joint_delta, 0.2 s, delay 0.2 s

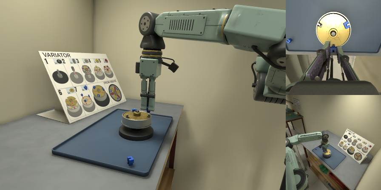R joints -98 109 76 112 -113 -96 -35, 561 267 115, 0 0 -100, 31 -95 0, 16. Torso joints 620. Base. Camera 263 764 273, 53 -82 -22, -83 -55 5

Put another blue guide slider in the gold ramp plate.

R503496506502506504500494 B500500500
